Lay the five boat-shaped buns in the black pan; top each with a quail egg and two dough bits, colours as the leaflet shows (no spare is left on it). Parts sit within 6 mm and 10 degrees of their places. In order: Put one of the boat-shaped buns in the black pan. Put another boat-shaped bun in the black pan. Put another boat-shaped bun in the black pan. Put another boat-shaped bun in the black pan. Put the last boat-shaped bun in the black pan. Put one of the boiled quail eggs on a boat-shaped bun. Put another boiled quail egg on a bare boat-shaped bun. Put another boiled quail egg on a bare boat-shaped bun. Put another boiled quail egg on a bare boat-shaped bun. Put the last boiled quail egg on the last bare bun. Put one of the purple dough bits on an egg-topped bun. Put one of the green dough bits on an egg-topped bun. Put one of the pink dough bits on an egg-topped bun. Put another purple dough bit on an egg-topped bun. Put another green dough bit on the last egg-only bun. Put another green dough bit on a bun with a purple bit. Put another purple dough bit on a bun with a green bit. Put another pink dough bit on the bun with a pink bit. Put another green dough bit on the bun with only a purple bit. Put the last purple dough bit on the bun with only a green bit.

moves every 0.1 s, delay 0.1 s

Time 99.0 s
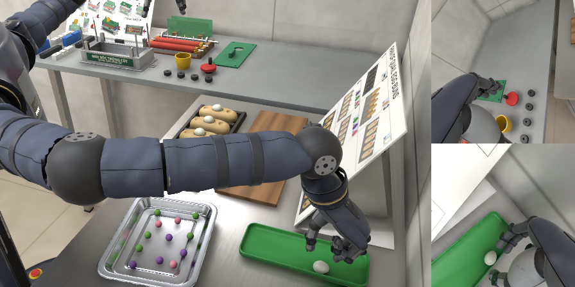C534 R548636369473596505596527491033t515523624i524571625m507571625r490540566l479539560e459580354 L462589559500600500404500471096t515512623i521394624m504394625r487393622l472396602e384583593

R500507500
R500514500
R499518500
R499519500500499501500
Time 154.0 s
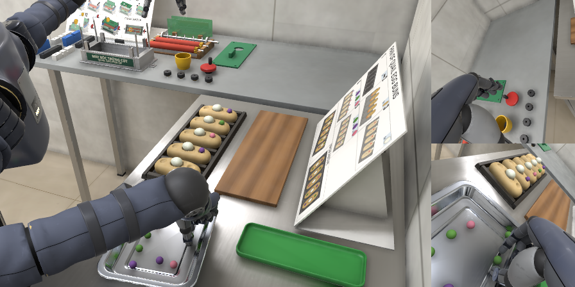C534 R488647389500600500509500600011t515528625i515565626m506544574r490541566l478539560e420598327 L462589559500600500404500471096t515512623i521394624m504394625r487393622l472396602e384583593

hold
Rt500506500i500494500
hold
Rt500506500i501493500
Rt500505500i501493500
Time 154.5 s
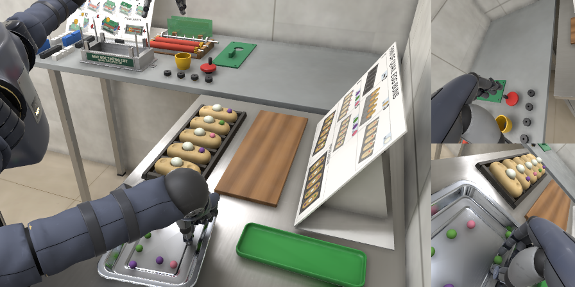C534 R488647389500600500509500600006t515532625i515561626m506544574r490541566l478539560e420598327 L462589559500600500404500471096t515512623i521394624m504394625r487393622l472396602e384583593

Ri501495500
Rt500505498i500495498m500500499r500500499l501500499
R500495500m500500497r500500497l501501498
R500486500i501496498l501500497
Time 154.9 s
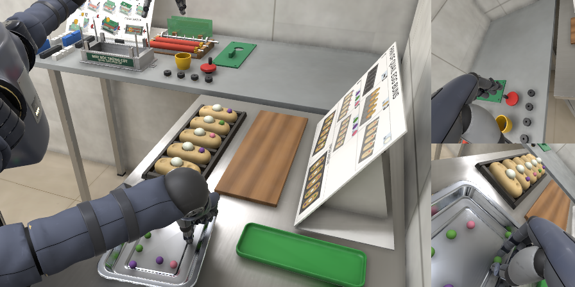C534 R488647389500600500509500600002t515534625i516558626m506544574r490541566l478539560e420598327 L462589559500600500404500471096t515512623i521394624m504394625r487393622l472396602e384583593

R499475505m500500497r500500497
R499466512m500500497r500501498l500500498
R499467523501500500500
R498476536
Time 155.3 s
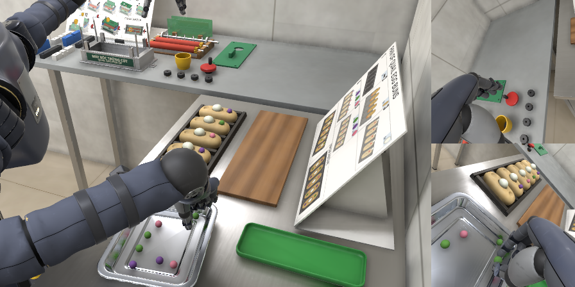C534 R488637391500600500510500600001t515535624i516558626m506544570r490541562l479539557e422597328 L462589559500600500404500471096t515512623i521394624m504394625r487393622l472396602e384583593

R498486545
R498495548
R497499549
R497500549t501504499r500500499l500501499e528484517
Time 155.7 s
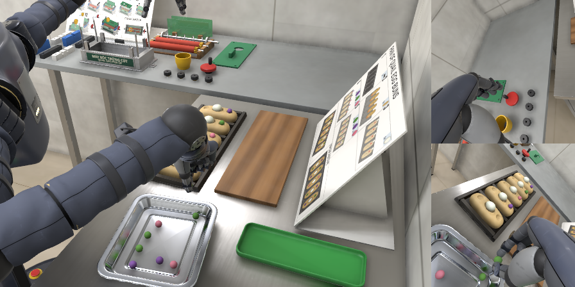C534 R488630410500600500509500600001t515535624i516558626m507544569r490541562l479539556e432592332 L462589559500600500404500471096t515512623i521394624m504394625r487393622l472396602e384583593

R497501548e528483519
R498502545e526485519
R498505536e521489517
R499508524
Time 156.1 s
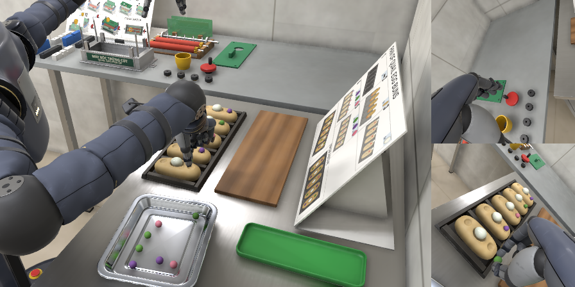C534 R487630431500600500509500600001t516535624i516558626m507544569r490541561l478540555e444585340 L462589559500600500404500471096t515512623i521394624m504394625r487393622l472396602e384582593

R499507513
R499504505
hold
hold
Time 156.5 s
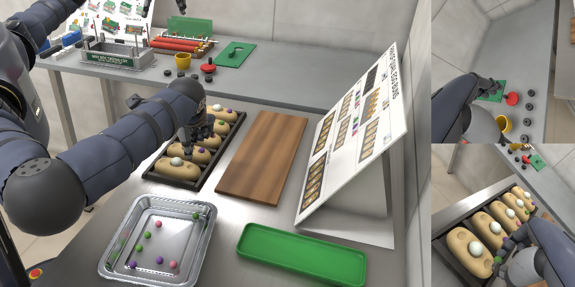C534 R487633438500600500510500600001t516535624i516558626m507544569r490541561l478540555e449583344 L462589559500600500404500471096t515512623i521394624m504394625r487393622l472396602e384583593

hold
R500507500
R500514500
R500516499499500500500
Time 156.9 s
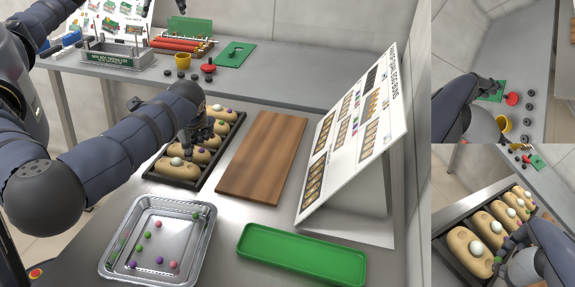C534 R487635438500600501510499600001t516535624i516558626m507544569r490541561l478540555e449584344 L462589559500600500404500471096t515512623i521394624m504394625r487393622l472396602e384583593

R500513500
R500507500
hold
R499500500
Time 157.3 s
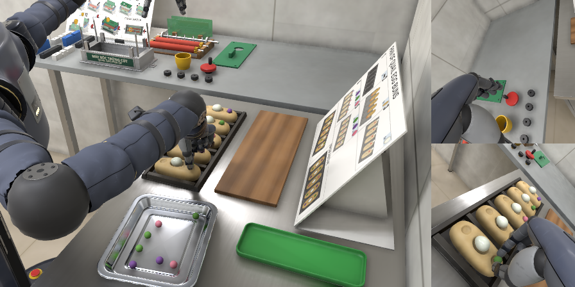C534 R487640438500600500510500600001t516535624i516558626m507544569r490541561l478540555e450585344 L462589559500600500404500471096t515512623i521394624m504394625r487393622l472396602e384583593

hold
Rt500503499i500497499
Rt500501500i500499500
Rt500499500i500501500
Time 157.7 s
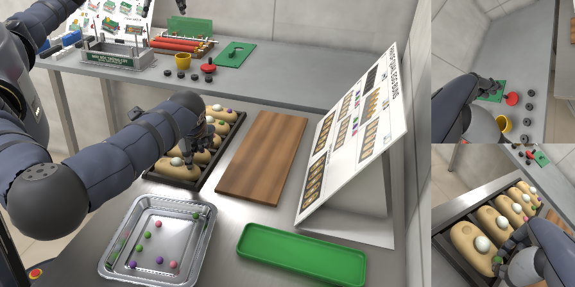C534 R486640438500600500510500600001t516535624i516558626m507544569r490541561l478540555e450585344 L462589559500600500404500471096t515512623i521394624m504394625r487393622l472396602e384583593

Rt500498500i500502500
Rt500497500i500503500
Rt500496500i499505500
Rt500496500i499506500m500500502r500500502l500500502
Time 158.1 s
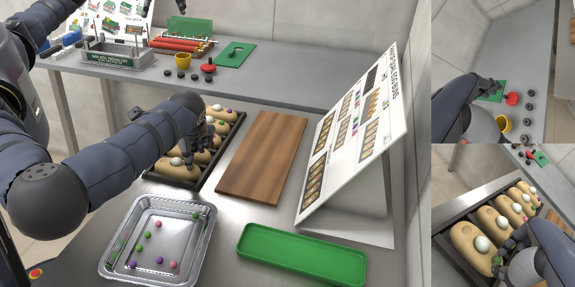C534 R486640438500600500510500600005t515532624i516560626m507544569r490541561l478540555e450585344 L462589559500600500404500471096t515512623i521394624m504394625r487393622l472396602e384583593

Rt500497500m500499503l500499503
Rm500499504
Rr500500502l501499503
R500498500m500500502
